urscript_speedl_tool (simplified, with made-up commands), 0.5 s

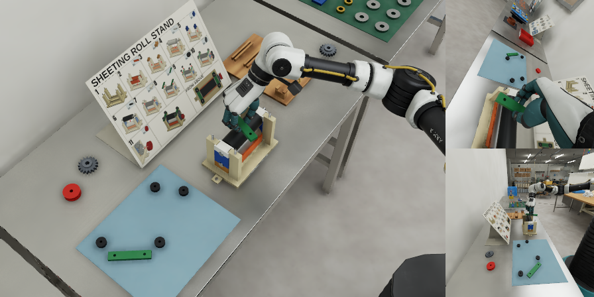R 46 1055 815, 0 100 1, -84 1 -54, 17, tips 13 30 125, 23 61 125, 6 62 125, -10 43 56, -22 42 51. Base. Camera 1233, 0 82 57, 100 0 0

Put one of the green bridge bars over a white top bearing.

speedl(in_tool([-0.076, -0.148, 0.005, 0.00, 0.00, -0.56]), a=5)
rq_move(249)
set_thumb([0.000, 0.000, 0.000])
set_index([0.000, 0.000, 0.000])
set_middle([0.000, 0.000, 0.000])
set_ring([0.000, 0.000, 0.000])
set_little([0.000, 0.000, 0.000])
set_base([0.000, 0.000, 0.000])
